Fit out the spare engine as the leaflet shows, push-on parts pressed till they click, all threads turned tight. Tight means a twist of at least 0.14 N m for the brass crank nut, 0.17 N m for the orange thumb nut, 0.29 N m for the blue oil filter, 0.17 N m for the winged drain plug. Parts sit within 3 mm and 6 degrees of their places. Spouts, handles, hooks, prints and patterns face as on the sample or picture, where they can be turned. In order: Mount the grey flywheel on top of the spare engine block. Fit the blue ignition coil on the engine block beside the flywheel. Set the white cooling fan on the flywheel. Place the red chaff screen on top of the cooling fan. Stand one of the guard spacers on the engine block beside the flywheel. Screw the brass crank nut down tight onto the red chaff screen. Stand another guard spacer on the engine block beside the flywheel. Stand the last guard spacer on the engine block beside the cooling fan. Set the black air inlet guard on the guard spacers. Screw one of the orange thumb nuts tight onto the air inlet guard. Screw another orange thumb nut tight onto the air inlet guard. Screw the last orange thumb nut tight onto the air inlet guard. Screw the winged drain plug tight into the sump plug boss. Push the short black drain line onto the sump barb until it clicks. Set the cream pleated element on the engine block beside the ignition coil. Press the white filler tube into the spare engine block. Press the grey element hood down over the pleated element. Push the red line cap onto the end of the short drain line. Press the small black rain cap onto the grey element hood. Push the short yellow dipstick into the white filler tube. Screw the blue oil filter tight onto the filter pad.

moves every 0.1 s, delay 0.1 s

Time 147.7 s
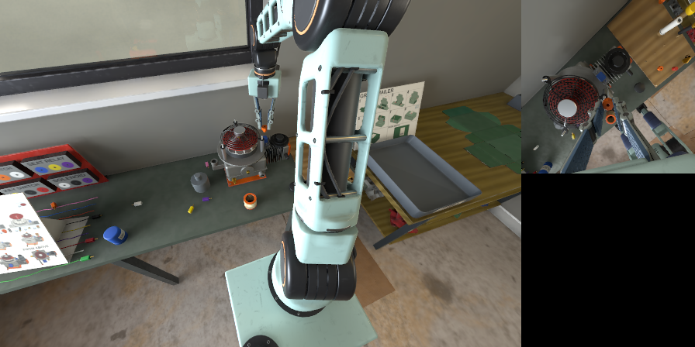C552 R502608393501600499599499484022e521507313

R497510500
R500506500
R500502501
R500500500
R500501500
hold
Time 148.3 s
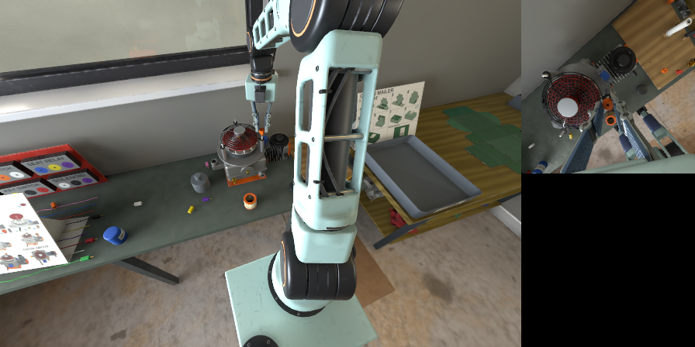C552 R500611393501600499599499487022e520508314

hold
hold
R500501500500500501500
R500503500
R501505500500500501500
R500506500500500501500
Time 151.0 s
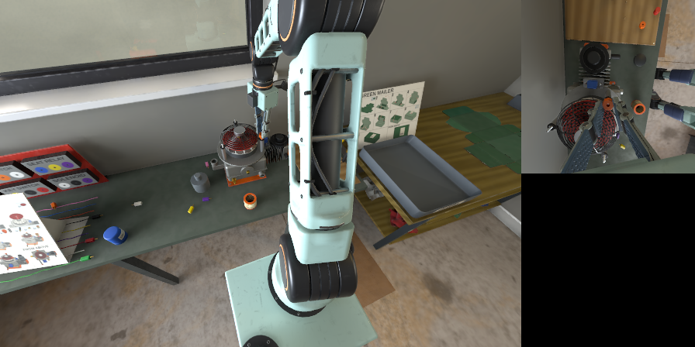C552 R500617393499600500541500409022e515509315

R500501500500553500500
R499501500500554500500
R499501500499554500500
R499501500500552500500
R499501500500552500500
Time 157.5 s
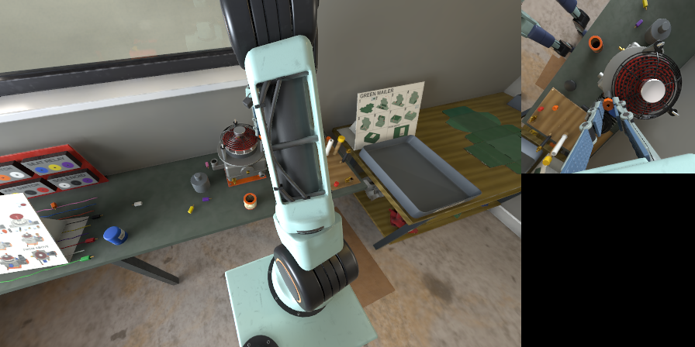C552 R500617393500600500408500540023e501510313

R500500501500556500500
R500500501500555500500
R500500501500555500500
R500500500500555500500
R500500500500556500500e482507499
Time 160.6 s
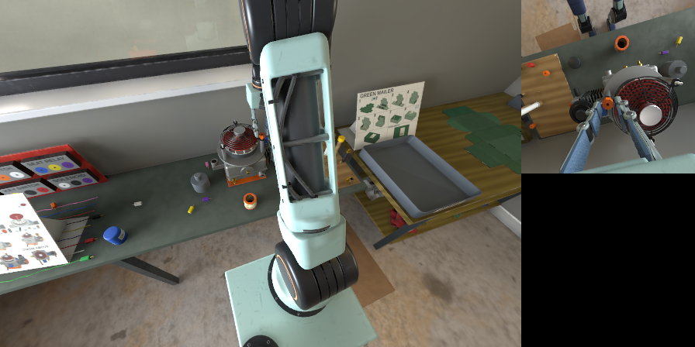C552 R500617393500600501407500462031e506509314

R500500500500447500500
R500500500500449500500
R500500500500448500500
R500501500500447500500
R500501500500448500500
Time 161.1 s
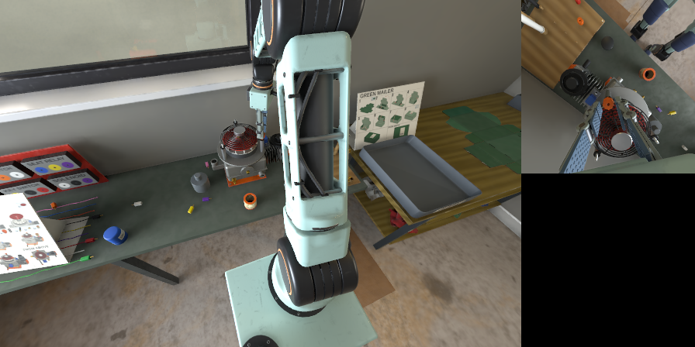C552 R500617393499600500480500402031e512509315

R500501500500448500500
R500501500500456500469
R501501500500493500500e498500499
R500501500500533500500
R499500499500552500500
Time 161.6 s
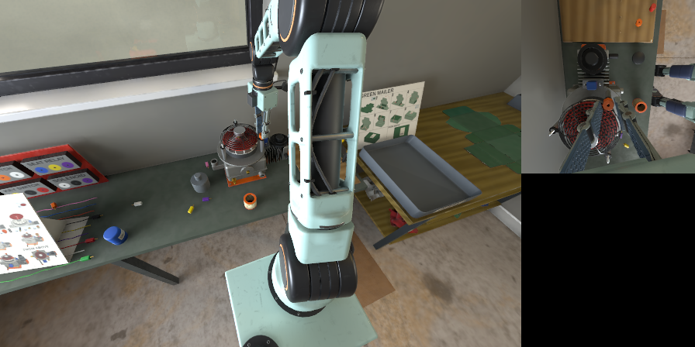C552 R500617393499600499548500413025e516509316

R499500500500553500500
R499500500500541500500
R499500500500527500500
R499500500500520500500
R499500501500518500500
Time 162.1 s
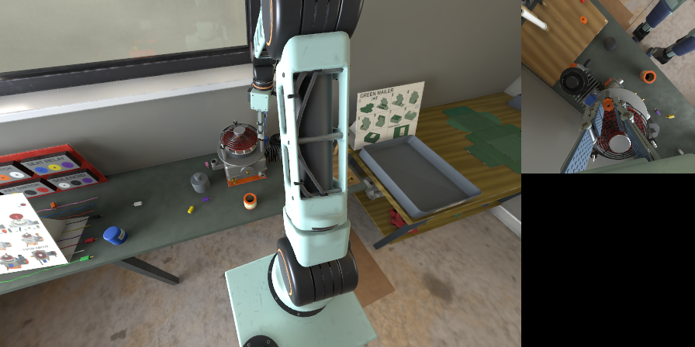C552 R500617393499600500472500404024e511509315

R499500501500518500500
R499500501500521500500
R499500501500534500500
R499500501500547500500
R499500501500554500500
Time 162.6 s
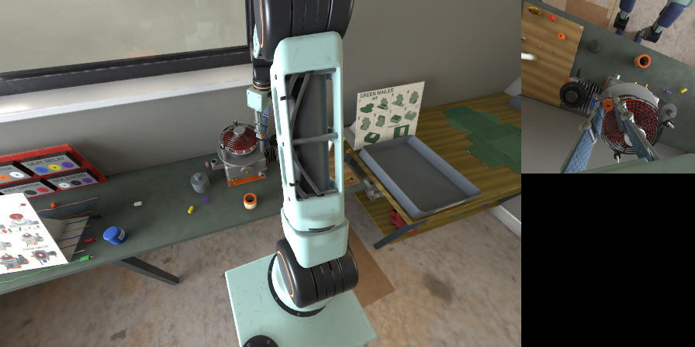C552 R500617393499600500433500426024e509509314

R499500501500556500500
R499500501500556500500
R499500501500556500500
R500500501500556500500e484503498
R500499501500556500500
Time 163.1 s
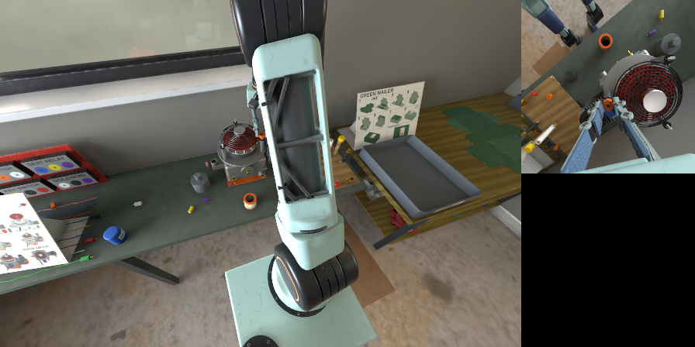C552 R500617393500600500402500519024e502510313

R500499501500556500500
R500499501500554500500
R500499501500540500500
R500499501500526500500
R501499501500519500500
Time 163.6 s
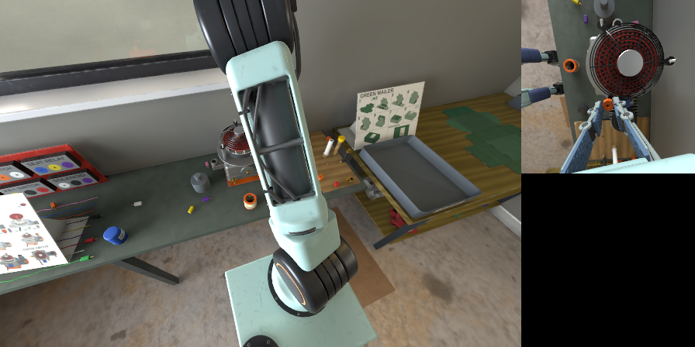C552 R500617393500600500459500591024e495512313

R501499501500518500500
R501499500500518500500
R500499500500521500500
R500499500500534500500
R500499500500545500500
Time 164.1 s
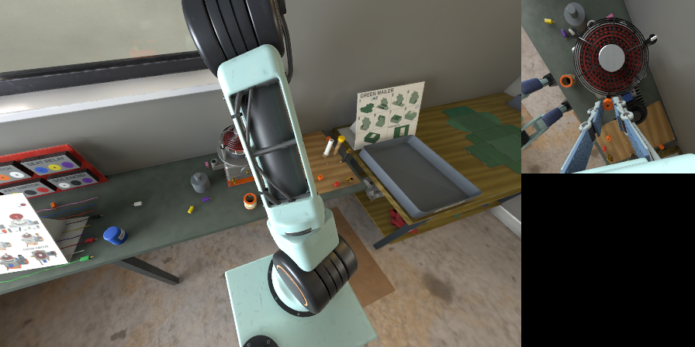C552 R500618393500600500495500600024e493513313

R500499500500538500500
R500499500500525500500e489505500
R500499500500519500500
R500499500500518500500
R500499499500518500500
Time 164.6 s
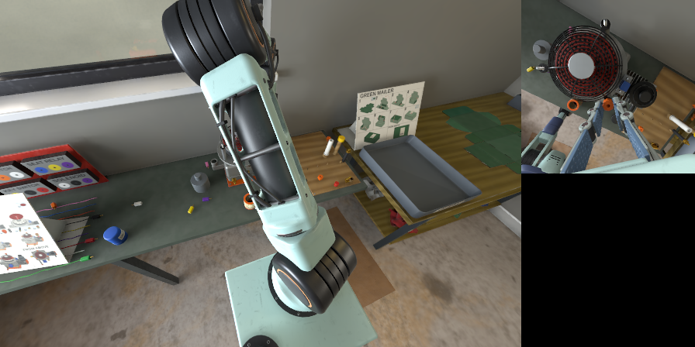C552 R500618393500600500554500584024e487515313

R500499499500517500500
R500499499500511500500
hold
hold
R500499499500501500510
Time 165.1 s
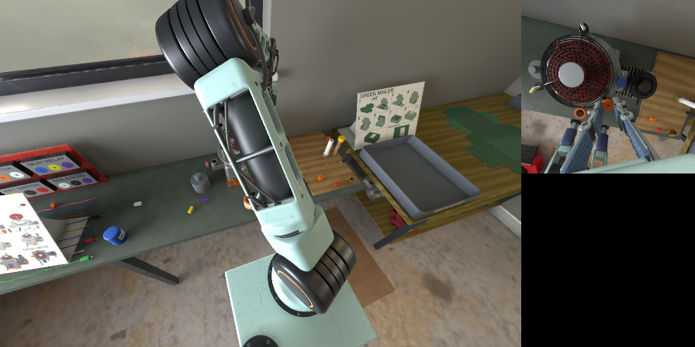C552 R500618393500600500572500569024e485516313

R500499499500498500507
R500498499500479500500
R500499500500459499500
R501499501500450499500
R500499501500448500500
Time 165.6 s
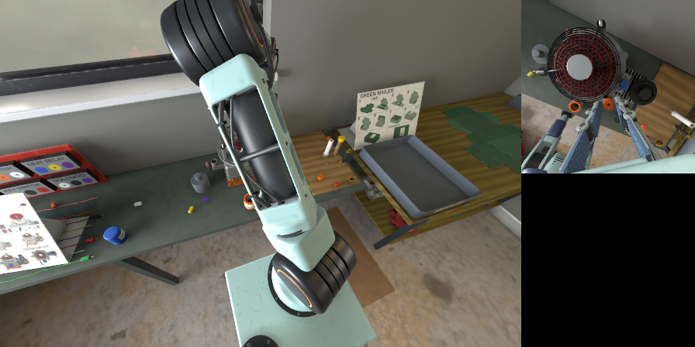C552 R500617393500600500548500588031e487515312

R500500500500448500500
R500500500500447500500
R500500500500448500500
R500500500500449500500
R500500500500448500500
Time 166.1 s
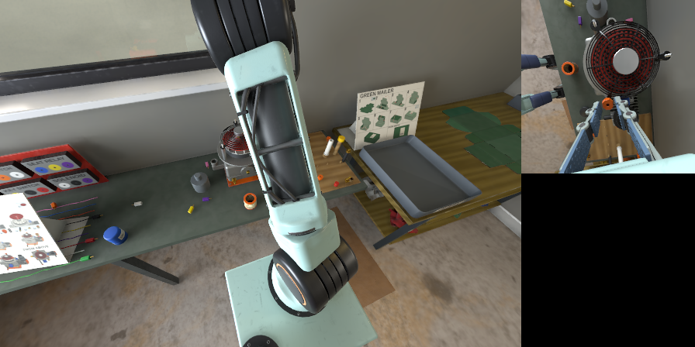C552 R500617393500600500453500588031e496511313

R500500500500448500500
R500500500500449500500
R500500500500448500500
R500500500500448500500
R500500500500447500500
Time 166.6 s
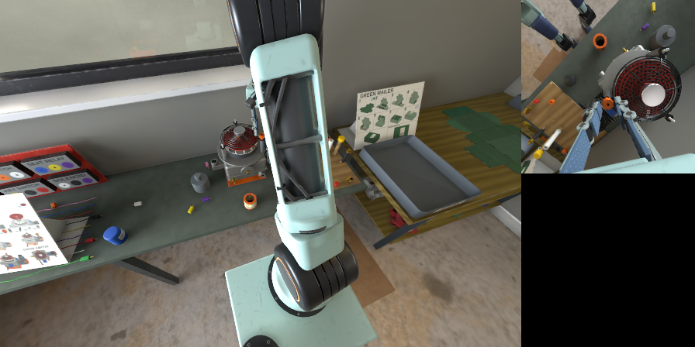C552 R500617393500600501401499510031e503509313

R500500500500447500500e508500502
R500500500500449500500
R500500499500447499500
R501500500500447499500
R500500500500448500500
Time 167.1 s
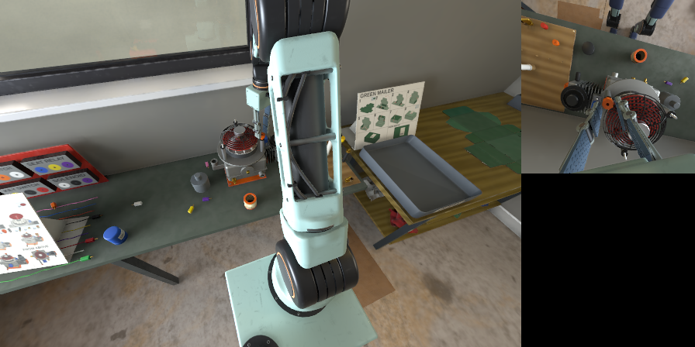C552 R500617393499600500437500422031e509509314

R500501500500448500500
R500500500500447500500
R500500500500448500500
R500501500500448500500
R500502500500455500469
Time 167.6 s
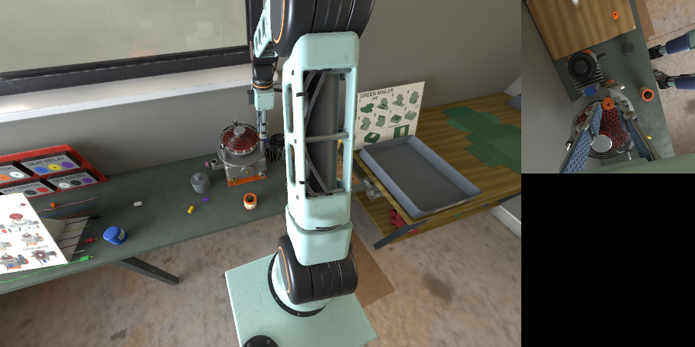C552 R500617393499600500529500404031e515509315

R500501500500492500500
R500501500500533500500
R500500500500552500500
R500500500500555500500
R500500500500555500500
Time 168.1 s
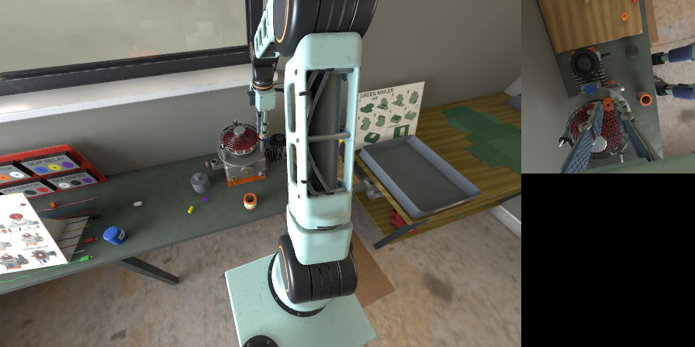C552 R500617393499600500522500402024e515509315

R500500500500555500500
R500500500500556500500
R500500500500555500500e485501498
R500500500500555500500
R500500500500556500500
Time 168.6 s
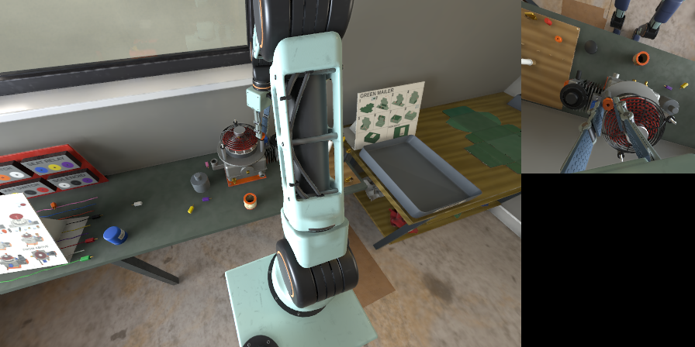C552 R500617393499600500427500431024e508509314

R500500500500556500500
R500500500500557500500
R500500500500556500500
R500500500500556500500
R500500500500556500500
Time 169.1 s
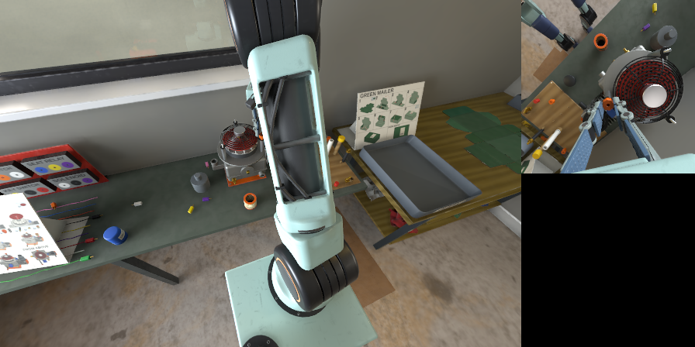C552 R500618393500600500404500529024e501510313

R500500500500555500500
R500500500500555500500
R500500500500556500500e482506499
R499500500500556500500
R499499500500556500500
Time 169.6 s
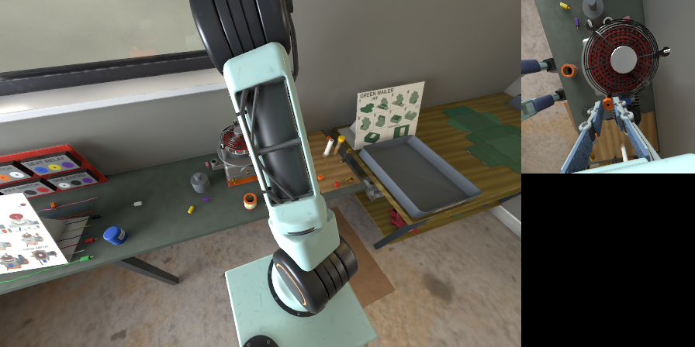C552 R500618393500600500477500597024e493513313

R500500500500486500500
hold
hold
hold
hold
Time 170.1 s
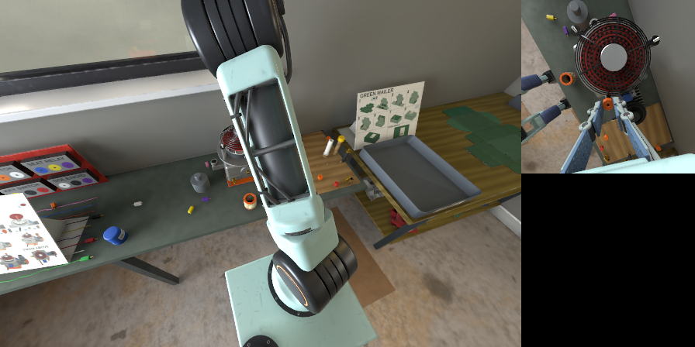C552 R500618393500600500486500599024e493513313

R500500500500507500500
R500500500500515500500
R500500500500519500500
R500500500500519500500
R500500500500519500500
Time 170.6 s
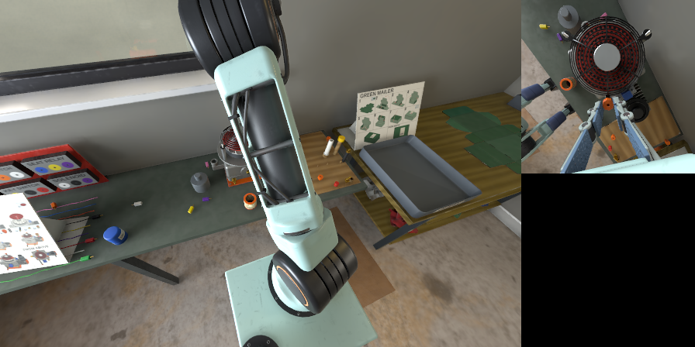C552 R500618393500600499503501600024e492513313

R500500500501519500500
R500500500501519500500
R500500500501519500500
R500500500501513500500
hold
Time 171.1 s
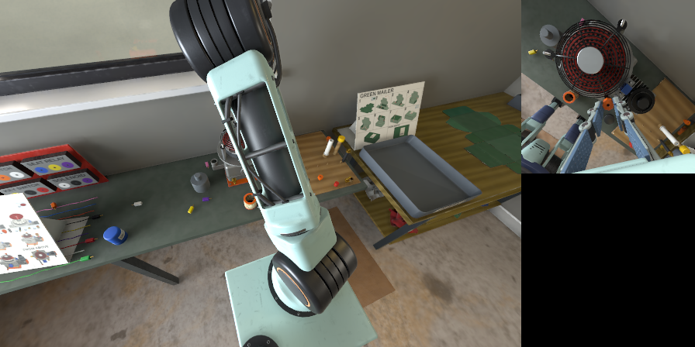C552 R500618393500600499535500594024e489514313

hold
R500500500500502500510
R500500500500502500507
hold
hold
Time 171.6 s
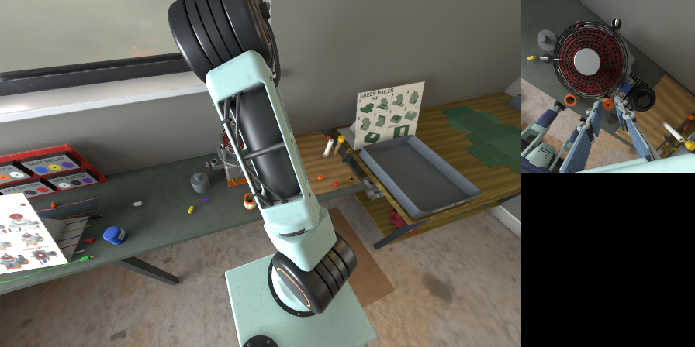C552 R500618393500600499539501592031e489514313

hold
hold
R500495500
R500488500500499500516
R500476501501496500500
R503469502501493500500
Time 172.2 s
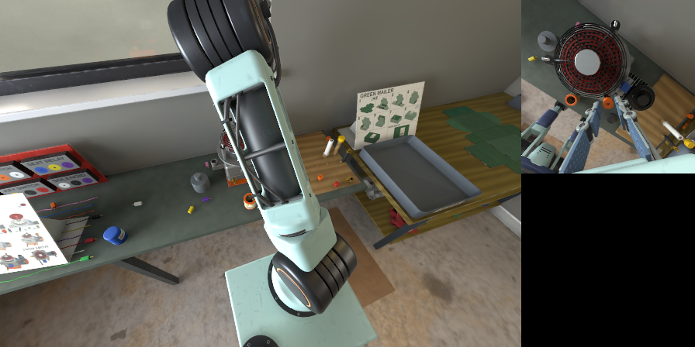C552 R500615393500600500539500592034e489514312

R513472508501488499500
R523481516501485499500
R530492522502484499500
R534498525502483499500
R535500525502482498500
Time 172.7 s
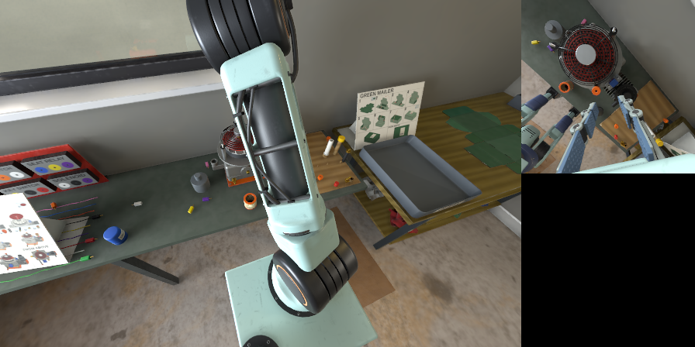C552 R509603399501600503517497598047e495512313

R535501524502483498500
R533500523502484499500
R531500522502485499500e513512519
R527500519502488498500
R520500514502491498500
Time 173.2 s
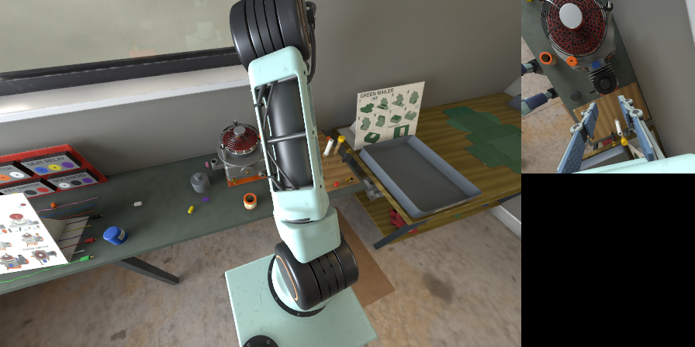C552 R528603412502600506485494599047e504518325

R513500509501493499500
R508500505501496500500
R503500503
R501500501500500500500
R500500500
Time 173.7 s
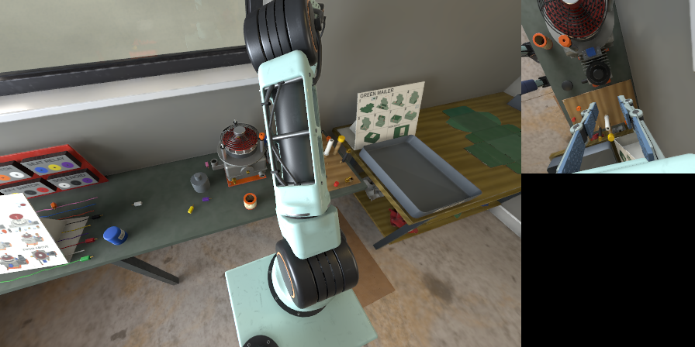C552 R534603417502600508474493596047e508521328

hold
hold
B500496500
B500490500
B500482500
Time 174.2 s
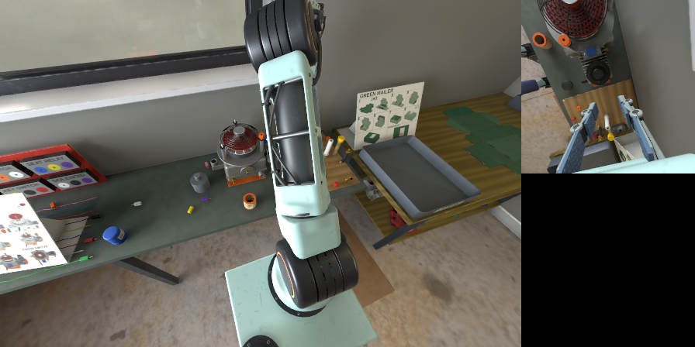C552 R534603417502600508474493596047e507521329

B500476500
B500471500
B500468500
B500467500
B500468500
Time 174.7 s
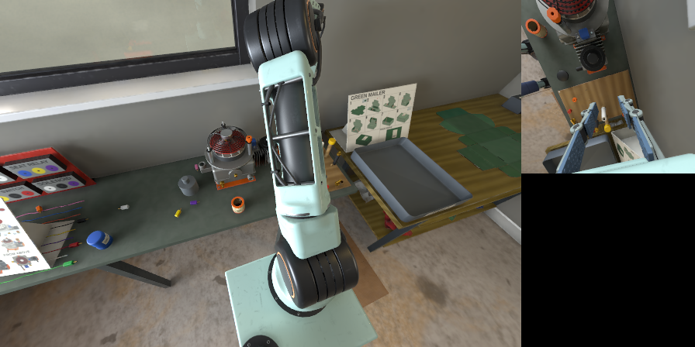C552 R534603417502600508475493596047e506521328

B500471500
B500475500
B501481500
B501487500
hold
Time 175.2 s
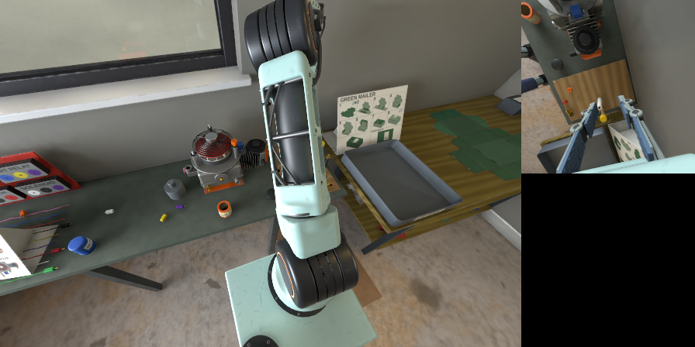C552 R534603417502600508475493596047e507521328

hold
hold
hold
hold
hold
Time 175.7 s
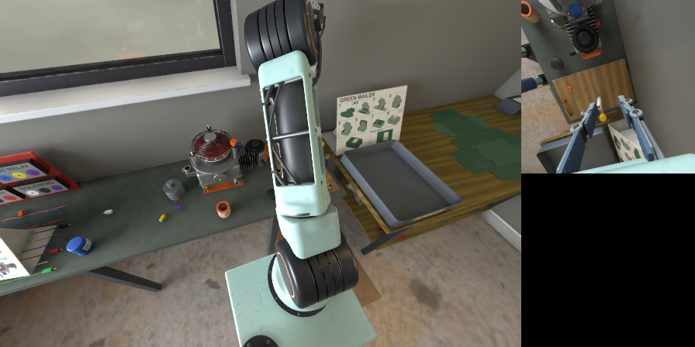C552 R534603417502600508475493596047e508521329

hold
R502504502500498500500
R506509504500496499500
R511517507501492499500
R515525511501488498500
R519531513501485498500
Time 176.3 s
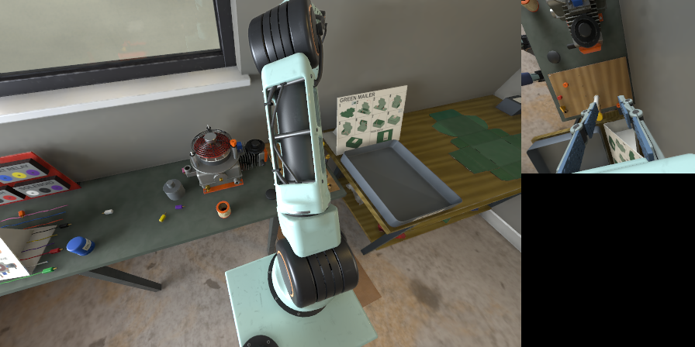C552 R538609419503600509466493594047e509522331

R521535515502482497500
R521535515502482497500
R521535515502483497500
R522536516502483497500
R522536516502482497500
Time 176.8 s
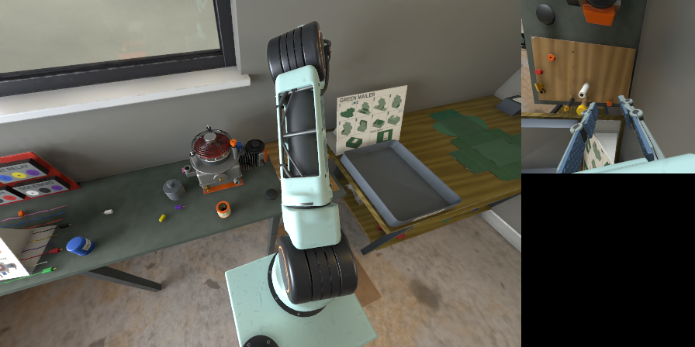C552 R549628427504599512438493578047e516532339

R522536516502482497500
R522536515502482496500
R522535515501483496500
R521535515501483496500
R521535515502483497500
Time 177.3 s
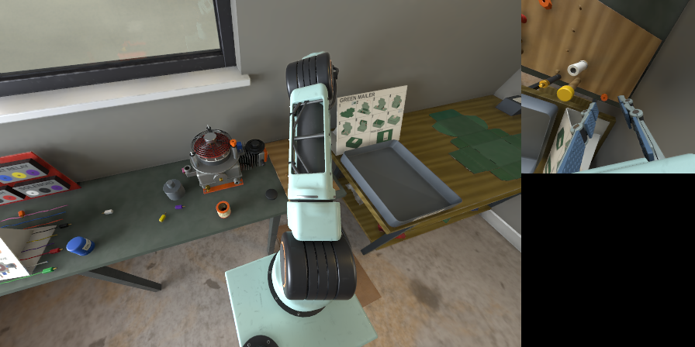C552 R561647436506599515415497553047e526546348

R519534513502484497500
R514531510502489497500
R508528506501493498500
R504519503
R502512501
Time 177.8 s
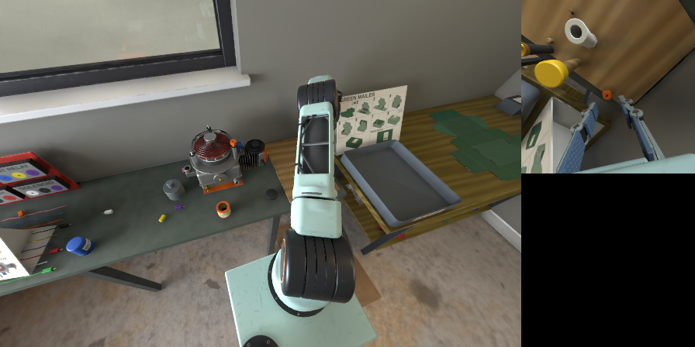C552 R569664441507598518405500533047e535561352

R499505500
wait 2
R500500500
hold
R500502500500501500500
R500504500500504500500
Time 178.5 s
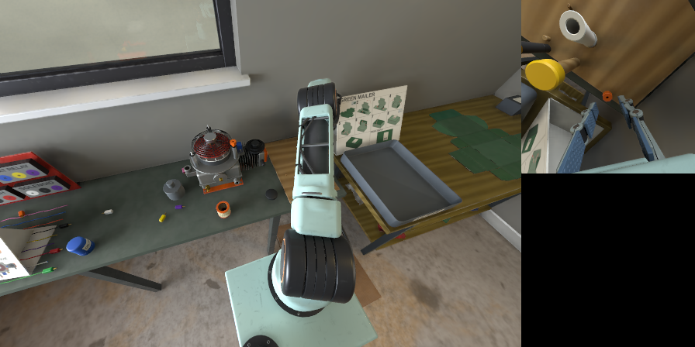C552 R569666441507598519406500533047e535563353

R499507500501507500500
R499509501501510500500
R500511500500510500500
R500513500500508500500
R499512500501505500500
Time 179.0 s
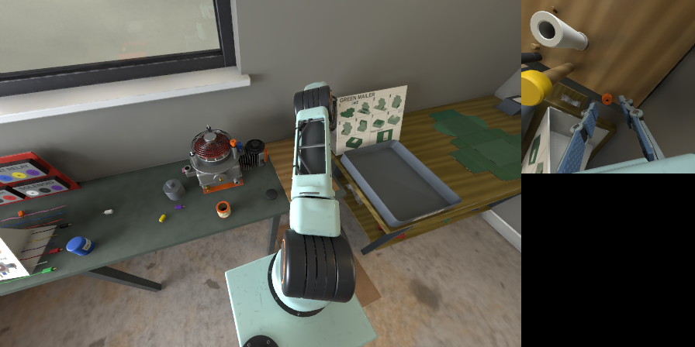C552 R568671441509598518411500545047e533566354

R499509500
R500504500
hold
hold
hold
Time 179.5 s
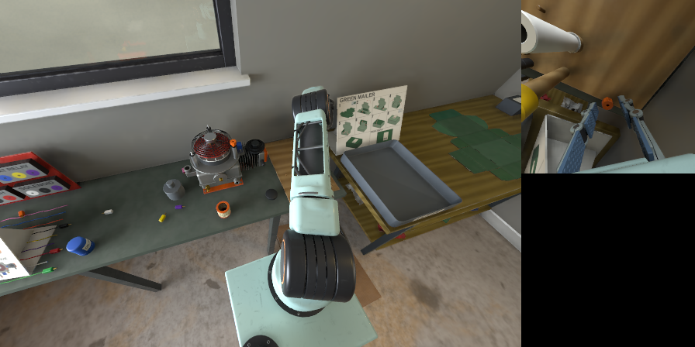C552 R568674441510598519413499549047e533568354

R500500500500500500460
R500500500500500500460
R500500500500500500460
R500500500500500500460
hold
hold
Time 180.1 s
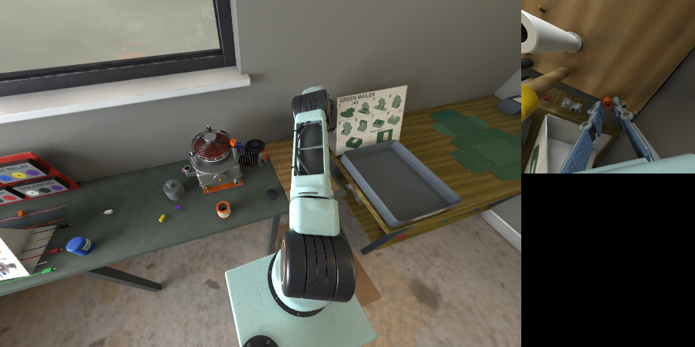C552 R568674441510598519413499549023e533568354

hold
hold
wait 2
R500494500
R500486500
R500474500499498500500
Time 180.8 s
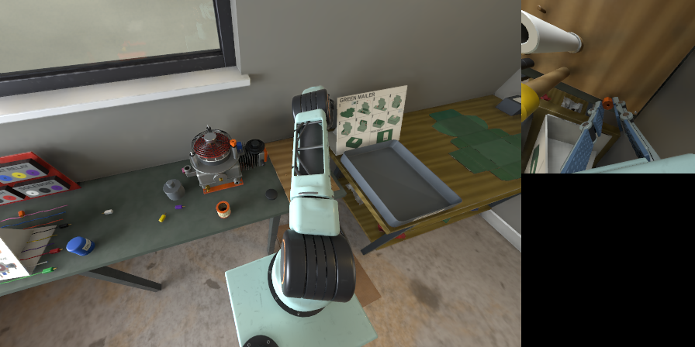C552 R568674441510598519413499549022e533567354

R498464498499497500500
R486462491499494501500
R472465484499492500500e479458488
R463472479499491500500e473458485
R458477477498490500500
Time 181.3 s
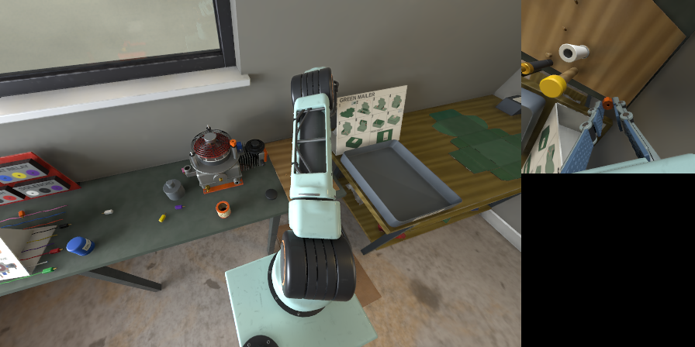C552 R562656438508598519409499542022e528551350

R457480476498490500500
R455480475499490500500
R456480475499490500500
R457481476498490501500
R457481476498490501500
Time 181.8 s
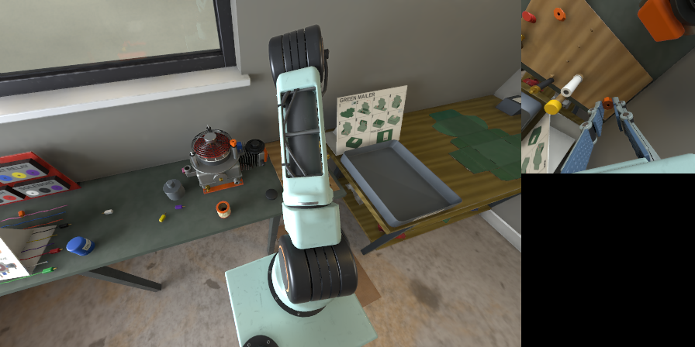C552 R536644423504598519402500522022e513528336

R456480477499490500500
R454479478499490500500
R455480481499490500500
R453481486499490501500
R451480489499490501500
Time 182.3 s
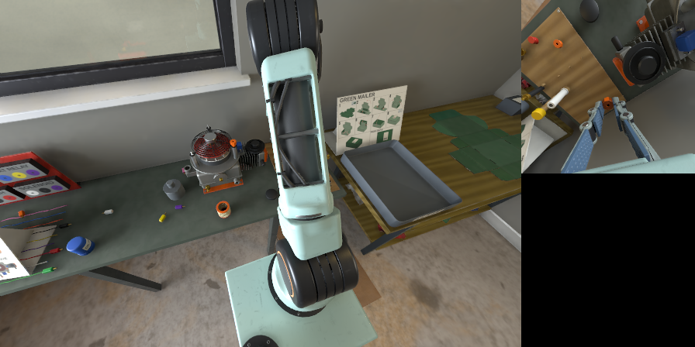C552 R515634412501598519400500505022e506518325

R451480494500490500500
R450480498500490500500
R449480500500490500500
R450481501500490501500
R450481501500490501500
